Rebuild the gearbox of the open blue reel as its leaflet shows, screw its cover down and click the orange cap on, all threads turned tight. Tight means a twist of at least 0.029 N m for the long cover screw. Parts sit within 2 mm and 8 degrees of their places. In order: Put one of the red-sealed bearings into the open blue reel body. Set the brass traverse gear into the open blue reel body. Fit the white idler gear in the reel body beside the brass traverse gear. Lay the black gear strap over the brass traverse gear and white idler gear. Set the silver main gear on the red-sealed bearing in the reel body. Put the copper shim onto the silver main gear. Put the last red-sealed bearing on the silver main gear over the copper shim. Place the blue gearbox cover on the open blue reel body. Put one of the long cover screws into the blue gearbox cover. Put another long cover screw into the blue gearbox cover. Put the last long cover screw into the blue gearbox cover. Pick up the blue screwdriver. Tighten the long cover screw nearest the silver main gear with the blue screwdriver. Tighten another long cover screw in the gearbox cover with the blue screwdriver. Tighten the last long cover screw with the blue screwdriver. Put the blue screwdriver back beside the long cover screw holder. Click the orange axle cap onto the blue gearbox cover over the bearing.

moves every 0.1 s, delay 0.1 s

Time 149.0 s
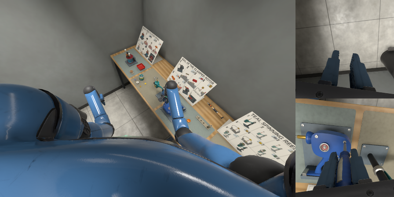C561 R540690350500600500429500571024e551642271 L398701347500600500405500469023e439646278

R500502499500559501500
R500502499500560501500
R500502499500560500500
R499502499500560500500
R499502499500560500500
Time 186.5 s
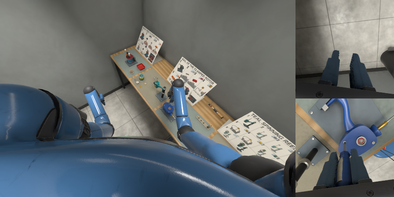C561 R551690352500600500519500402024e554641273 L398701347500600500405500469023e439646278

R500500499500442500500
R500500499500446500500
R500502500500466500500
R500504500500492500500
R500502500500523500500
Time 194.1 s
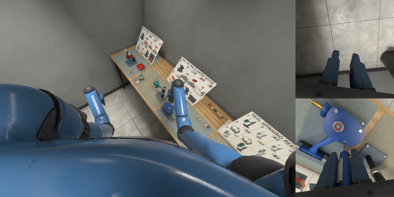C561 R552691353501600500405500532024e555641273 L398701347500600500405500469023e439646279

R500504499500559501500
R500504499500560501500
R500504499500560501500
R500504499500560500500
R500504499499560500500
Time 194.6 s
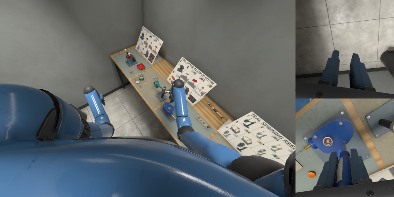C561 R552691353500600501487499599024e555641273 L398701347500600500405500469023e439646279

R500504499499560501500
R500504499500560501500
R500504499500555500500
R499504499500535500500
hold
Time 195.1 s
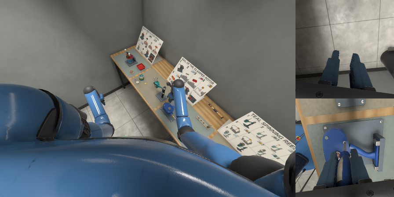C561 R552691353500600501583500556024e555641273 L398701347500600500405500469023e439646279

R500504499499503500500
hold
R500503499
R502495499500499500500
R506487497500496500500
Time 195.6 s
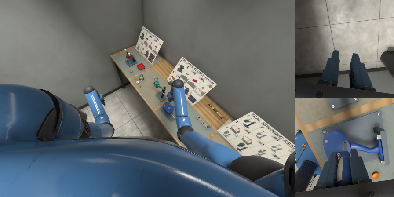C561 R552691353500600500588499547024e555641273 L398701347500600500405500469023e439646279

R518483494500490500500
R530484489499485500500
R536488486499482500500
R538493486500481500500
R538496485500481500500
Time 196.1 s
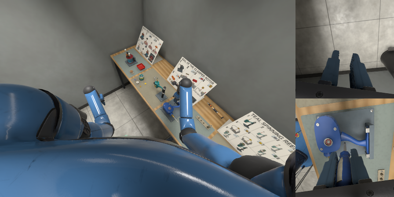C561 R563683348500600500576500565024e558642270 L398701347500600500405500469023e439646278

R537497484500481500500
R537498483500481499500
R536500482499481499500
R536501482499481499500
R536502481500481500500
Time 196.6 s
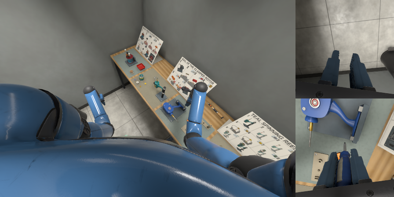C561 R584682339500600500547500588024e564644264 L398701347500600500405500469023e439646278

R536504480500481500500
R535505480500481499500
R535504480500481499500
R534505478500481500500
R533506478500481500500
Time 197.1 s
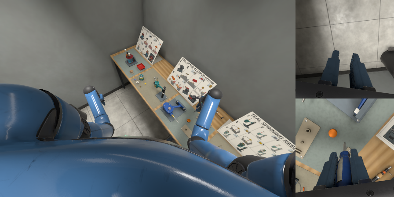C561 R604684328500600500512500599024e568645259 L398701347500600500405500469023e439646278

R533506478500481499500
R533506477499481499500
R533506477499481499500
R533507477500481499500
R532508477500481500500
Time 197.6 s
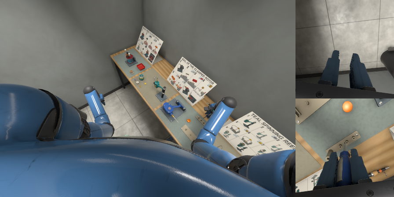C561 R621687317500600500479500598024e572646256 L398701347500600500405500469023e439646278

R531508477500481500500
R529509479500482499500
R521509484500487499500
R512508490500491499500
R505504496
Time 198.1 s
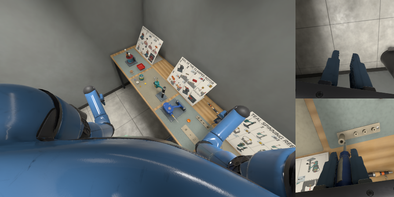C561 R639693304500600501446500584024e577645254 L398701347500600500405500469023e439646278

hold
hold
hold
R500500500
R500502500
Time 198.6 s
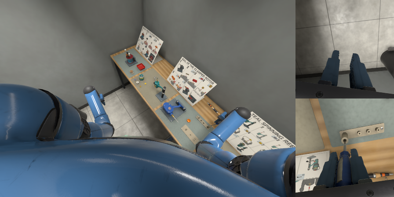C561 R640694303501600501443500582024e578645253 L398701347500600500405500469023e439646278

R500505500
R500512500499499500500
R499520500
R500523500500500500500
R500521500
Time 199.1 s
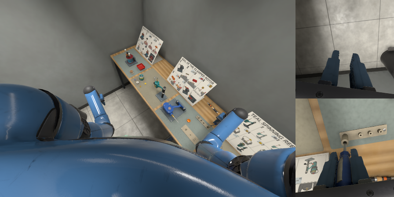C561 R640700303501600500442501581024e577645253 L398701347500600500405500469023e439646278

R500519500
R500519500
R500514500
R500506500
hold
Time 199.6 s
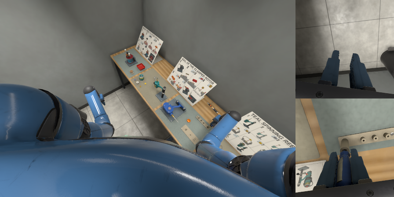C561 R640710303500600500442500582024e577645253 L398701347500600500405500469023e439646278

hold
R500500500500500500520
hold
hold
hold
hold
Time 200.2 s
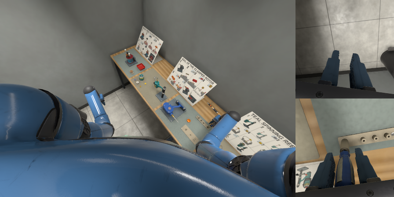C561 R640711303501600500442501582040e578645253 L398701347500600500405500469023e439646278

hold
R500495499
R500487499
R500481500
R500477500
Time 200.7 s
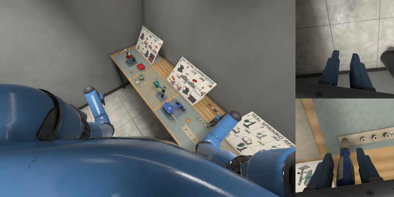C561 R640708303501600500442501582044e577645253 L398701347500600500405500469023e439646278

R499476500
R500475500
R500475500
R499474500
R490476501
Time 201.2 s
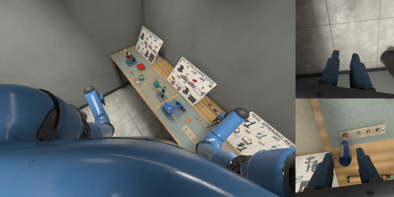C561 R640695303501600500442501582044e578645253 L398701347500600500405500469023e439646278

R474481504
R462492509
R457507513
R457520516500500501500
R461528518
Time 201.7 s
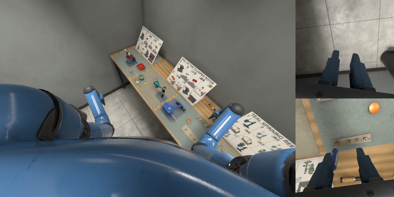C561 R625689307501600500442501582044e570647251 L398701347500600500405500469023e439646278

R465533517
R468536516
R470538514
R472538511
R478533508
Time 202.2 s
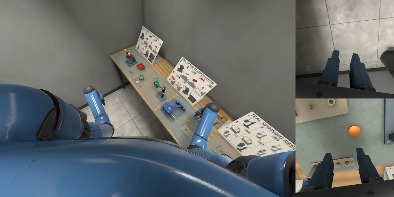C561 R607705315500600499442501582044e563648248 L398701347500600500405500469023e439646278

R487524505
R494514503
R499505501
hold
hold
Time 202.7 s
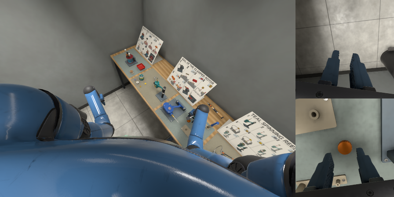C561 R599719318500600500442500582044e562648248 L398701347500600500405500469023e439646278

hold
R499507500
R499515500
R500520500
R500522500
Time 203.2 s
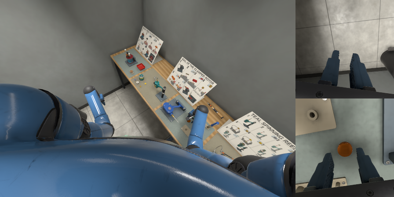C561 R599722318500600500442500582044e563648249 L398701347500600500405500469023e439646278

R500518500
R500511500
R500505500
hold
hold
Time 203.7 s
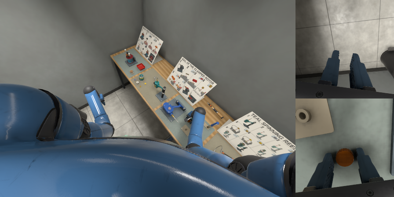C561 R598730318500600500442500582044e563648251 L398701347500600500405500469023e439646278

R500500500500500500480
hold
hold
hold
hold
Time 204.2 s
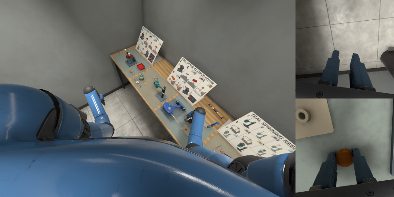C561 R598730318500600500442500582032e564648251 L398701347500600500405500469023e439646278

hold
R499491500
R496481502500500500490
R485473507
R474469513
R466469516
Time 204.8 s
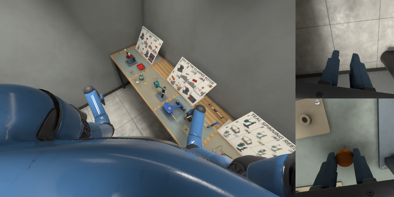C561 R594721321500600500442500582032e562648249 L398701347500600500405500469023e439646278

R462471518
R460473520
R460474521
R458478520
R456483520
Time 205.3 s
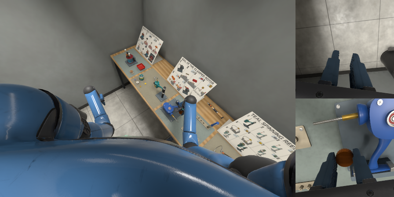C561 R575707330501600500442501582032e559648252 L398701347500600500405500469023e439646278

R456490521
R459498520
R471505515
R484509508
R494507503
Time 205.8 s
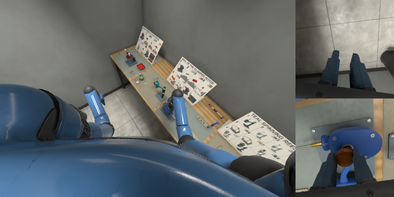C561 R552704341501600499442501582032e555646261 L398701347500600500405500469023e439646278

hold
hold
hold
R500503500
R500507500
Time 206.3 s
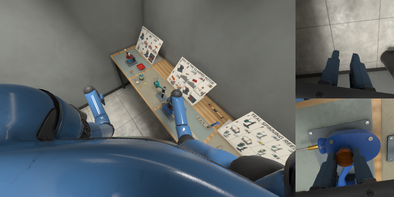C561 R551705341500600500442500582032e555645262 L398701347500600500405500469023e439646278

R500508500
R501507500
R501505500
R500504500
R500504500
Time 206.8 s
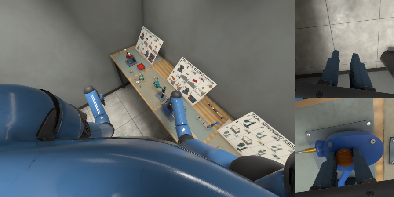C561 R551709341500600500442500582032e555645262 L398701347500600500405500469023e439646278

R500504500
R501505500
R501507500
hold
hold
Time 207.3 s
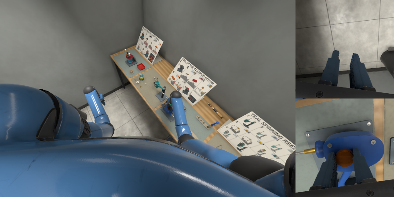C561 R552710342500600500442500582032e555645263 L398701347500600501405500469023e439646279

hold
R501502500
R501498500
R501497500
hold
hold
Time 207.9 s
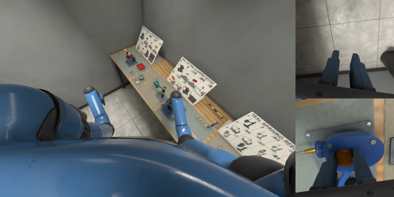C561 R551709341500600500442500582032e555646261 L398701347500600500405500469023e439646278

R501498500
R501499500500500500510
hold
hold
hold
hold
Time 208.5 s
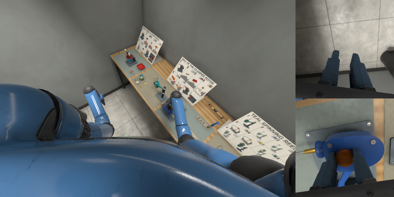C561 R551709341500600500442500582033e555645262 L398701347500600500405500469023e439646278

hold
R499499500
R499492500
R501484498500500500540
R508475492500500500540
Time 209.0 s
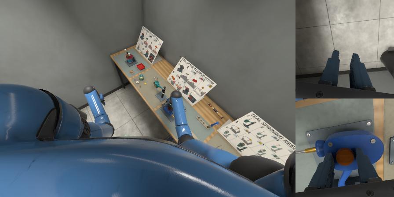C561 R551708341500600500442500582042e555645262 L398701347500600500405500469023e439646278

R515470484500500500540
R519469479500500500540
R520473477500500500531
R516480482
R510488489
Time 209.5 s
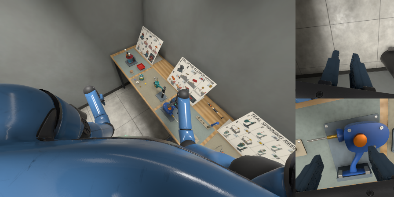C561 R558694334500600500442500582085e557647254 L398701347500600500405500469023e439646278

R505495495
hold
hold
R500499500
hold
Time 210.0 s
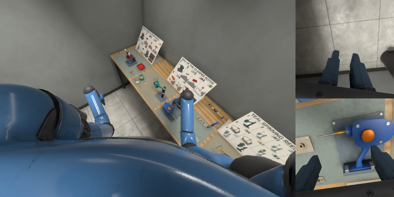C561 R562690330500600500442500582094e557648252 L398701347500600500405500469023e439646278

hold
hold
hold
R500500500
hold
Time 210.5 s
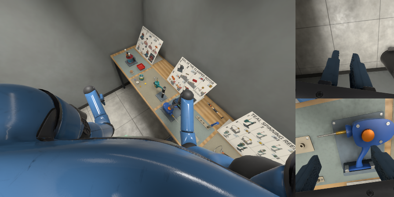C561 R562689330500600500442500582094e557648252 L398701347500600500405500469023e439646278

hold
hold
hold
hold
hold
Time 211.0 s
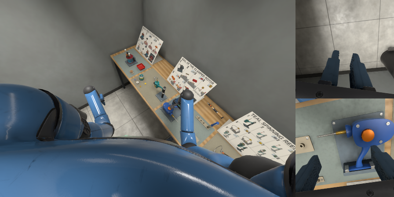C561 R562689330500600500442500582094e557648252 L398701347500600500405500469023e439646278

done
